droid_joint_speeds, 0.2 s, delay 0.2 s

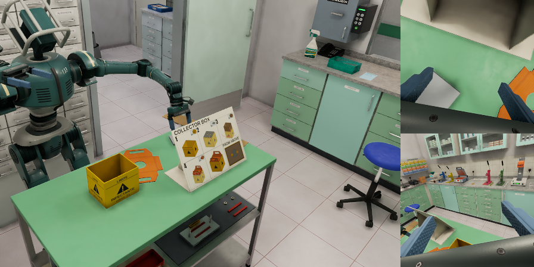R joints 66 55 -3 139 -111 85 33, 393 -217 520, 91 40 -10, 41 -91 10, 110. L joints 76 66 -77 86 -98 68 16, 557 401 127, 36 -10 -93, -9 -99 7, 110. Torso joints 461. Base. Camera 1460 -784 1001, -47 71 -52, 81 59 7

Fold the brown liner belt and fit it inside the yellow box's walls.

[0.00, 0.00, 0.00, 0.00, 0.00, 0.00, 0.00, 0.00, -0.34, 0.29, 0.08, -0.42, 0.34, -0.58, -0.71, 0.00, 0.000, 0.000, 0.000, 0.00]
